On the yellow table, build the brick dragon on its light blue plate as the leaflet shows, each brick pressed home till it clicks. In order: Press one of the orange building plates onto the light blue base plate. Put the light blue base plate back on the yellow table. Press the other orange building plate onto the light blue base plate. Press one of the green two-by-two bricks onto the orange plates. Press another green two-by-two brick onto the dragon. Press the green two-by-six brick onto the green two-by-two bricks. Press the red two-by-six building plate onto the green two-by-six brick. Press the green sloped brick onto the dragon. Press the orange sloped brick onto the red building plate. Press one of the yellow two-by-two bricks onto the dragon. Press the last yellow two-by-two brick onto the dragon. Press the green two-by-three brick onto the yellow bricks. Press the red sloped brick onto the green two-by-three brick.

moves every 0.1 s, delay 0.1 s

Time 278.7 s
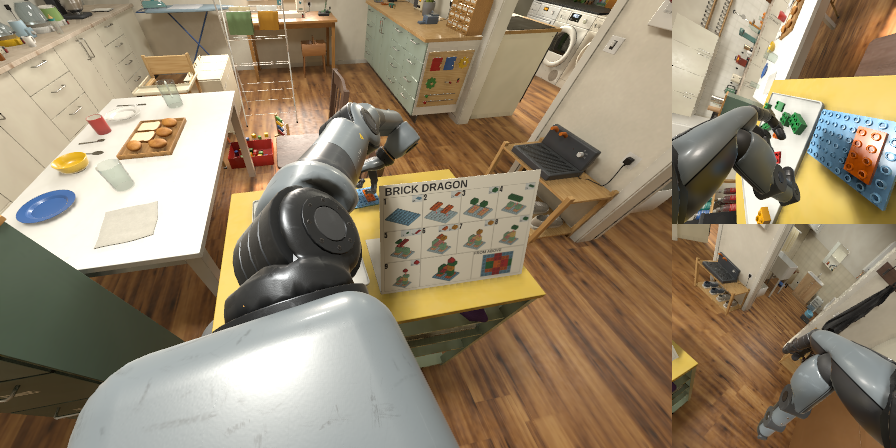C549 R636546271500600501594500533096t517487622i529606623m506607625r482607621e599539183 L517641411490592463599506488025t517482608i527425609m506456574r487460566e505560357 E571549

L482501484504467499500t500501500i500499500m500500501r500500501
L483501484504467500500
L484501483503467501500
L484501482503467501500
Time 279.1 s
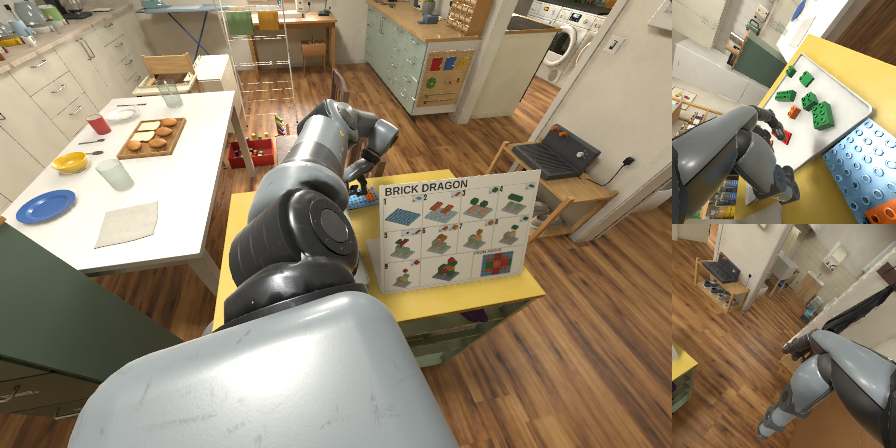C549 R636546271500600501594500533096t517487622i529606623m506607625r482607621e599539183 L510642405507595469593505537025t517482607i527425609m506456575r487460566e495559359 E571549

L485501482504467501500
L486501482504467501500
L486502481503467502500
L486502480502468502500
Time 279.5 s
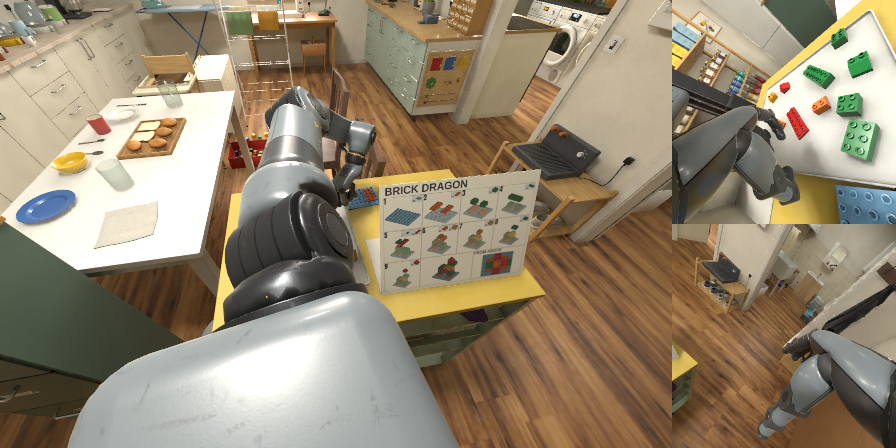C549 R636546271500600501594500533096t517487622i529606623m506607625r482607621e599539183 L505643397517597481564504577025t517482607i527425609m506456575r487460566e482554359 E571549

L487502480502467503500
L488502480502467503500
L489502480502467503500
L489502480501467503500
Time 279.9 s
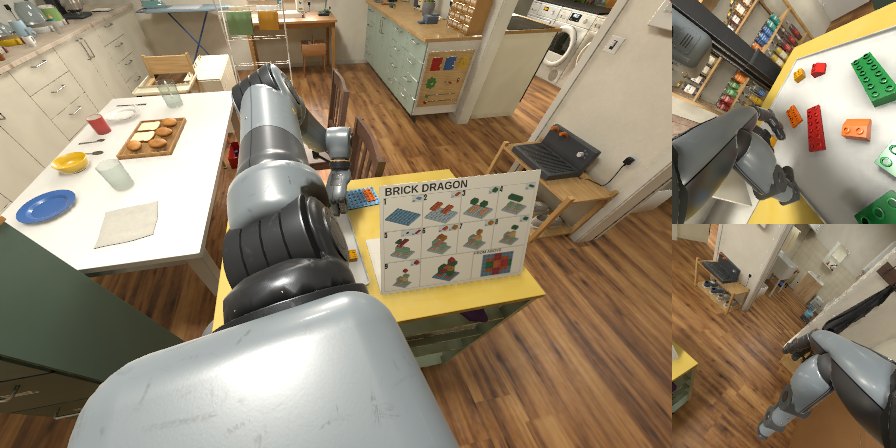C549 R636546271500600501594500533096t517487622i529606623m506607625r482607621e599539183 L500644390519598493520503598025t517482607i527425609m506456575r487460566e471545357 E571549

L489502480501467504500
L489503480500467504500
L490503480500467503500
L491503479499467503500
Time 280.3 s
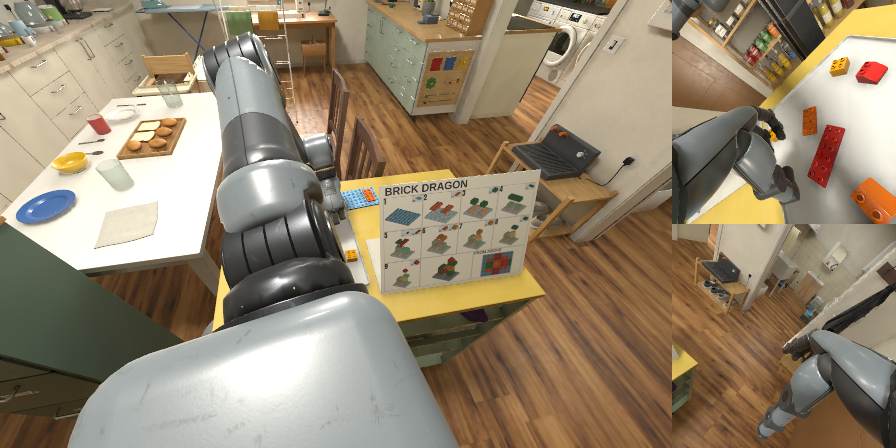C549 R636546271500600501594500533096t517487622i529606623m506607625r482607621e599539183 L495645382514599502471502596025t517482607i527425609m506456575r487460566e465534354 E571549

L491503479499467504500
L492503480498468504500e492482490
L493503480498468503500
L495504480498467503500
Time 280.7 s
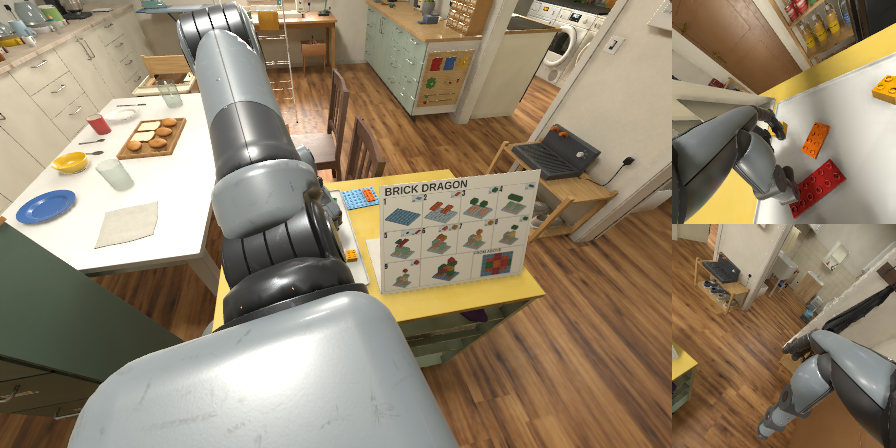C549 R636546271500600501594500533096t517487622i529606623m506607625r482607621e599539183 L492646374507600504429502570025t517482607i527425609m506456575r487460566e462525350 E571549

L493505480497467503500
L494506480497469502500
L495507481498471502500
L496509486498478502500
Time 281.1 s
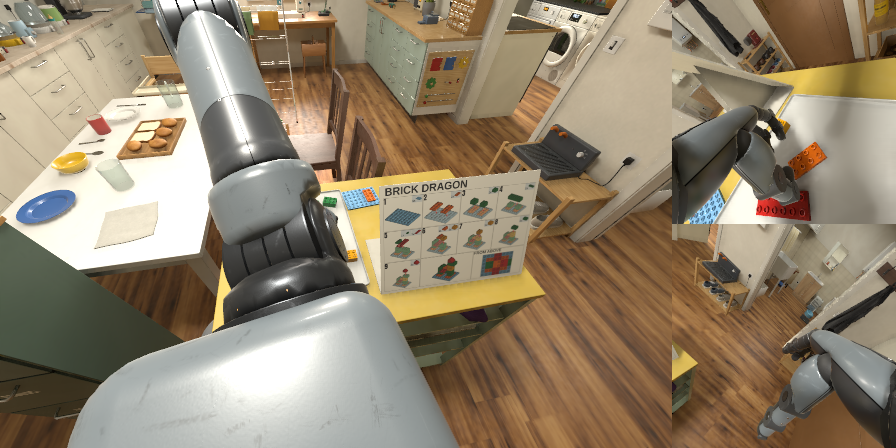C549 R636546271500600501594500533096t517487622i529606623m506607625r482607621e599539183 L489649365501600502404501529025t517482607i527425609m506456575r487460566e459519346 E571549

L497510491498487501500
L499507496499494500500
L500503499
hold
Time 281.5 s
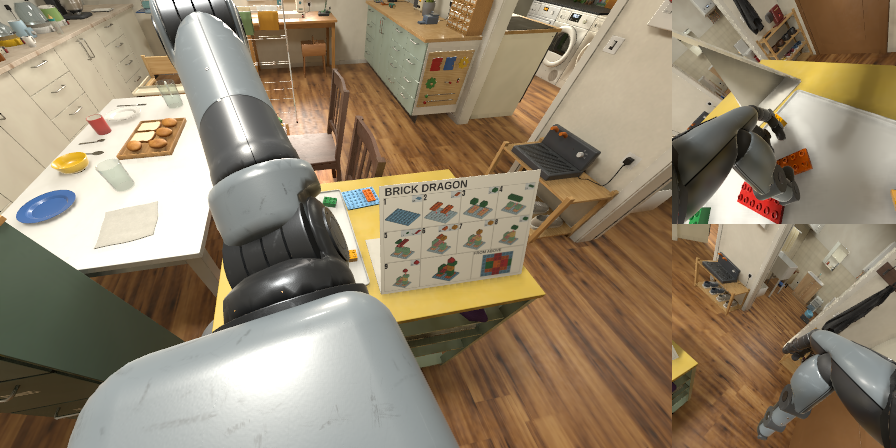C549 R636546271500600501594500533096t517487622i529606623m506607625r482607621e599539183 L488652362500600499401500511025t517482607i527425609m506456575r487460566e458520345 E571549

hold
hold
hold
L500499501
L501499501
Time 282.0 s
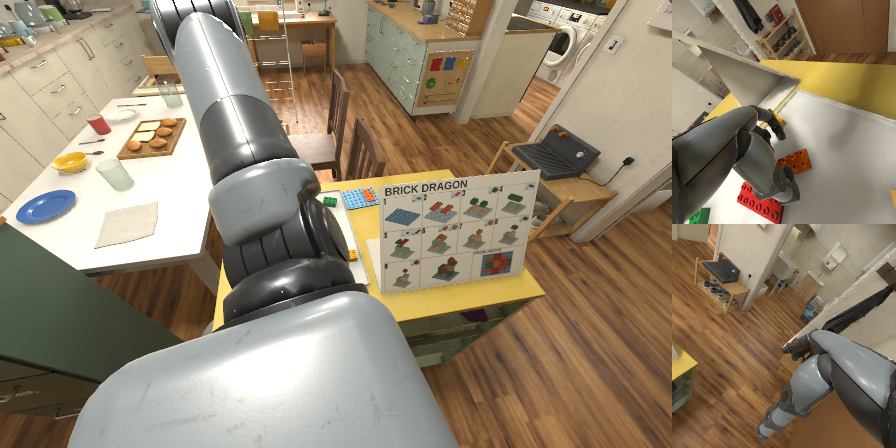C549 R636546271500600501594500533096t517487622i529606623m506607625r482607621e599539183 L488652362500600500401500512025t517482607i527425609m506456575r487460566e458520346 E571549

hold
L500500500
hold
hold
L499503504
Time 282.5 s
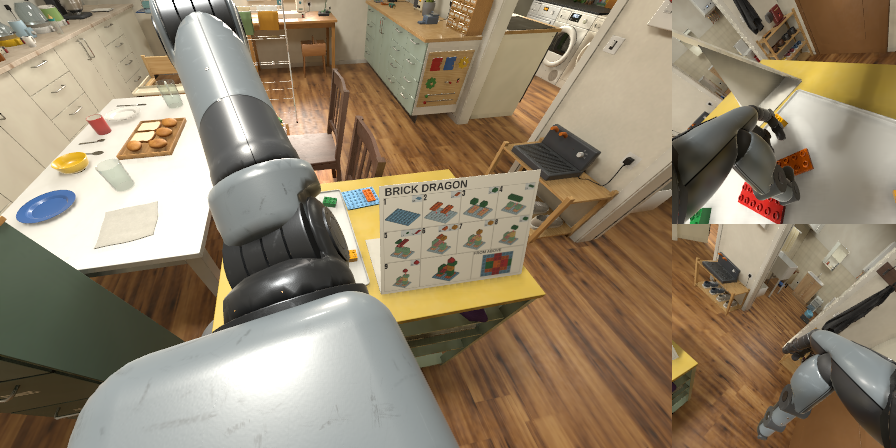C549 R636546271500600501594500533096t517487622i529606623m506607625r482607621e599539183 L488652362500600500401500512025t517482607i527425609m506456575r487460566e458520346 E571549

L499506508500501500500
L499510506
L499512502500501500500
L500512500
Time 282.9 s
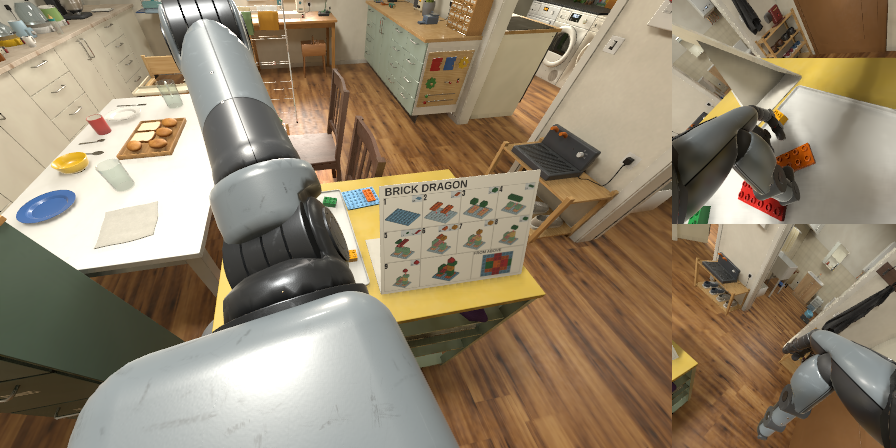C549 R636546271500600501594500533096t517487622i529606623m506607625r482607621e599539183 L488655364500600500401500513025t517482607i527425609m506456575r487460566e459522347 E571549

L500509500
L500506499
L500503500
L500501500
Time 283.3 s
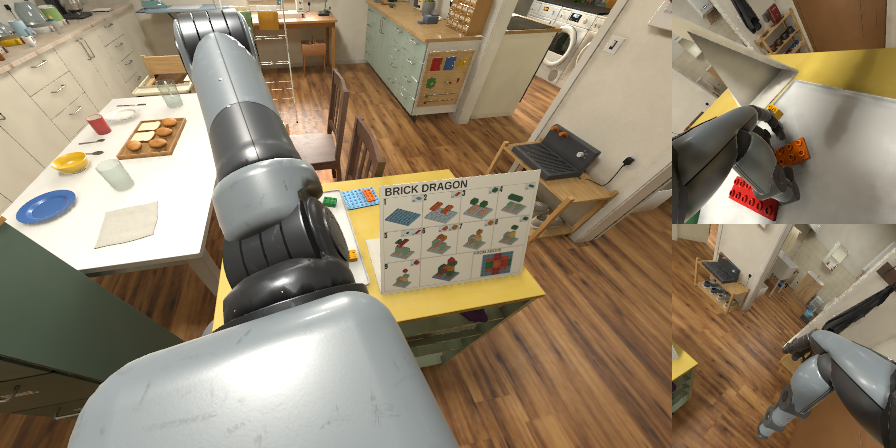C549 R636546271500600501594500533096t517487622i529606623m506607625r482607621e599539183 L488659364500600500401500513025t517482607i527425609m506456575r487460566e460526349 E571549

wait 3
Lt500497500i500503500
Lt500492500i499508500
Lt500488500i499512500
Li499512500
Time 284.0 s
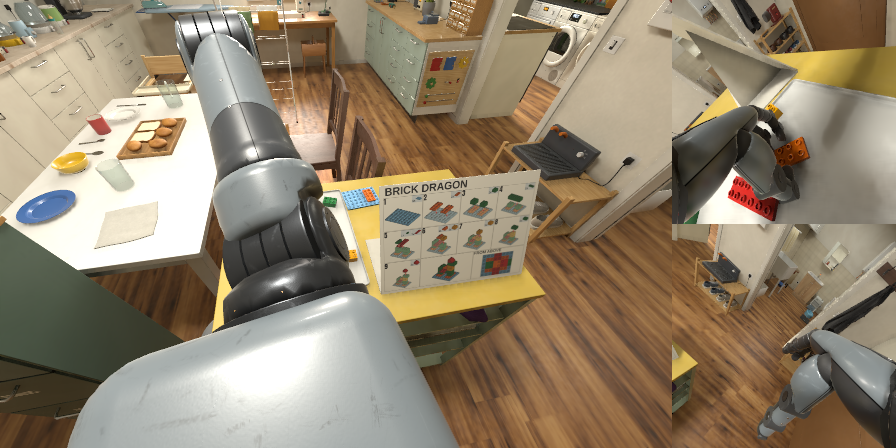C549 R636546271500600501594500533096t517487622i529606623m506607625r482607621e599539183 L488659364500600500401500513021t517479607i526428609m506456575r487460566e460526349 E571549

Lt500494500i500505500
Lt500503500i500502500
Lt500504499i500503498m500500499r500500499
Lt500499498i499509496m500500497r500500497
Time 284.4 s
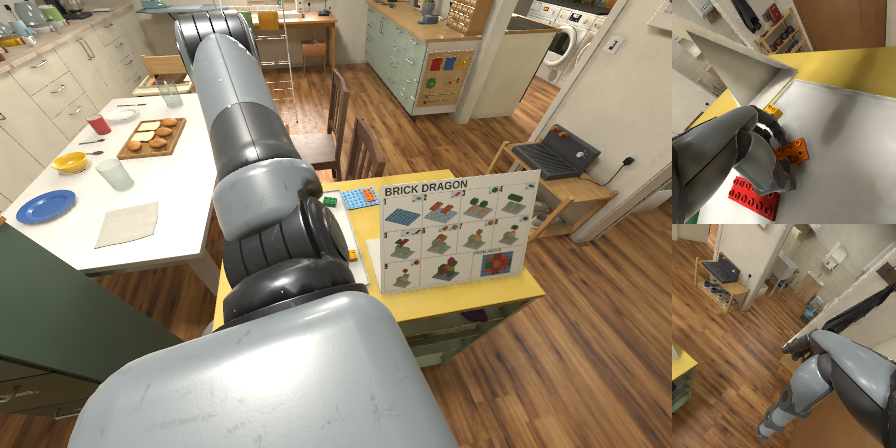C549 R636546271500600501594500533096t517487622i529606623m506607625r482607621e599539183 L488659364500600500401500513008t517471608i525437609m506456575r487460566e460526349 E571549

Lt501492497i499511495
Lt500501500i500499501m500500501r500500501
Lt501497499i500502499m500500501r500500501
Lt502493497i500506497m500500498r500499499
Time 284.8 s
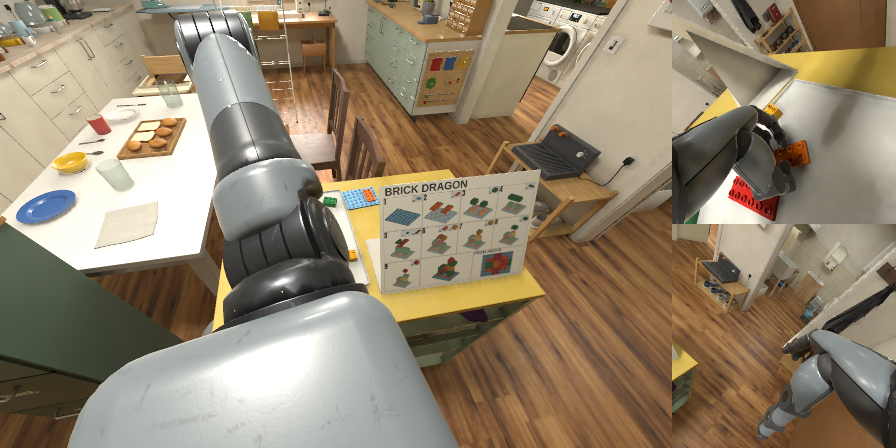C549 R636546271500600501594500533096t517487622i529606623m506607625r482607621e599539183 L488659364500600500401500513008t516473608i525441608m506456573r487460564e460526349 E571549

Lt502492497i500507497r500500497
Lt502494498i500507497m500500497r500500497
Lt502493497i499508496m500500497r500500497
Lt502492496i499509495m500500497r500500497
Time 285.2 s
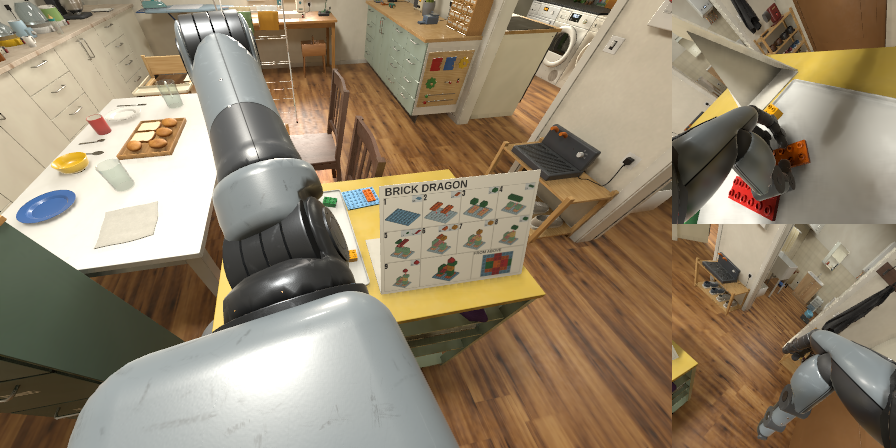C549 R636546271500600501594500533096t517487622i529606623m506607625r482607621e599539183 L488659364500600500401500513007t516472608i525440608m506456571r487459563e460526349 E571549

Lm500500497
Lt502494498i500507496
L500501500t501498499i500503499m500500501r500500501
L500502500t500501500i500499500
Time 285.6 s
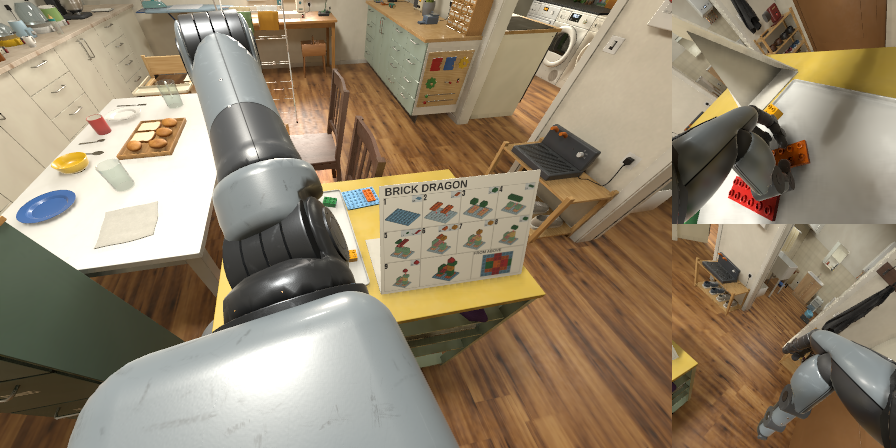C549 R636546271500600501594500533096t517487622i529606623m506607625r482607621e599539183 L488659364500600500401500513007t516472608i525440608m506456567r487459560e460526349 E571549

Lt500502500i500498500
Lt500503500i500497500
Lt500504501i500497500
Lt501507501i501493500m500500501r500500501
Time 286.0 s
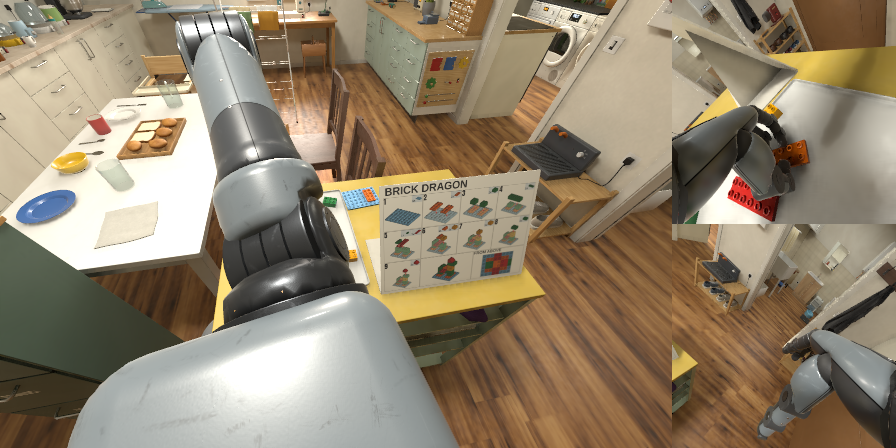C549 R636546271500600501594500533096t517487622i529606623m506607625r482607621e599539183 L488659364500600500401500513010t516473607i525438608m506456569r487459561e460526350 E571549

Lt501511501i501489500m500500504r500500503
Lt502508501i501493501m500500506r500500506
L499501500500505500500t501493501i500504501
L499501500500512500500t500489500i499511500
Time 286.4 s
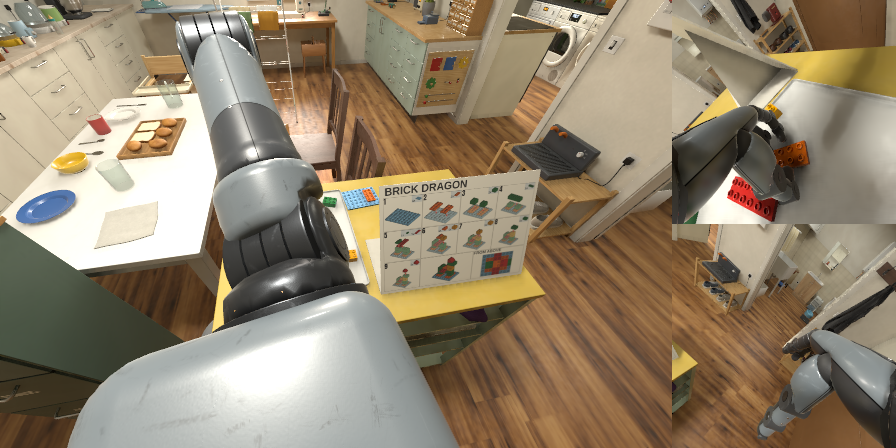C549 R636546271500600501594500533096t517487622i529606623m506607625r482607621e599539183 L488659364500600500401500514023t518482608i526429609m506456573r487460565e460526350 E571549

L499500500500512500500t500489500i499511500
Lt500496499i500501499
Lt501498497i500504497m500500499r500500499
Lt501493496i499508495m500500497r500500497
